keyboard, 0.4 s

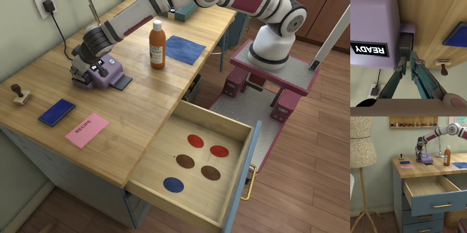R -345 568 666, -56 76 33, -43 8 -90, 9. Camera 856, 4 78 63, 100 -5 0

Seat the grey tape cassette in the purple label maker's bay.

> r15 s3
